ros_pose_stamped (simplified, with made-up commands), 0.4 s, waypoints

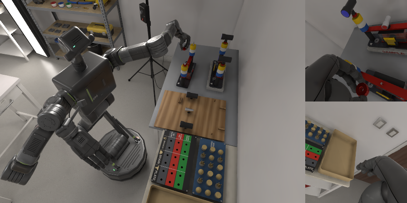R 382 -307 449, 0 0 -100, 100 0 0, 96, tips 15 -12 123, 21 106 124, 4 106 125, -13 107 122, -28 104 102. L 298 669 294, 0 0 -100, -44 -90 0, 13, tips 17 -26 124, 27 -57 126, 7 -50 123, -10 -43 56, -22 -42 51. Base. Camera 743 -406 1126, -36 50 -79, 84 53 -5
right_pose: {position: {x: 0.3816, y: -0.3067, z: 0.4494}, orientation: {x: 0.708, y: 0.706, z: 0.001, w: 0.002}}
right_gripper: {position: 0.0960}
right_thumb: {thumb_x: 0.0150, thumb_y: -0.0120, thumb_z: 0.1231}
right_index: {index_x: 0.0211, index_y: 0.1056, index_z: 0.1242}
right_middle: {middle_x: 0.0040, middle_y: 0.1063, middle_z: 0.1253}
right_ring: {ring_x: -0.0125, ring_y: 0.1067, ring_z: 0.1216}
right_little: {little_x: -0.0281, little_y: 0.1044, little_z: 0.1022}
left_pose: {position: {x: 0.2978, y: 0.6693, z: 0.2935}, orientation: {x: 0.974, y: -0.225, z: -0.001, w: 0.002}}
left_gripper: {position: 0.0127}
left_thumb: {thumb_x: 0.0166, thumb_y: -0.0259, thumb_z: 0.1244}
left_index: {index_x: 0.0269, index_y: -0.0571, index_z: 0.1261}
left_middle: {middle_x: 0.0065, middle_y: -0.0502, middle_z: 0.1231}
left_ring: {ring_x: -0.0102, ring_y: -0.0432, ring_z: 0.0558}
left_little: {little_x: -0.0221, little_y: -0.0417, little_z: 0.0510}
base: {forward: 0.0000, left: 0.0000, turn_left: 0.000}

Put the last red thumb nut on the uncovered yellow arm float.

right_pose: {position: {x: 0.3816, y: -0.3064, z: 0.4494}, orientation: {x: 0.708, y: 0.706, z: 0.001, w: 0.003}}
left_pose: {position: {x: 0.3033, y: 0.7758, z: 0.2965}, orientation: {x: 1.000, y: 0.025, z: -0.003, w: 0.000}}
left_gripper: {position: 0.0000}
left_thumb: {thumb_x: 0.0204, thumb_y: -0.0463, thumb_z: 0.1186}
left_index: {index_x: 0.0203, index_y: -0.0384, index_z: 0.1174}
left_middle: {middle_x: 0.0058, middle_y: -0.0512, middle_z: 0.1238}
left_ring: {ring_x: -0.0107, ring_y: -0.0428, ring_z: 0.0553}
left_little: {little_x: -0.0217, little_y: -0.0416, little_z: 0.0510}
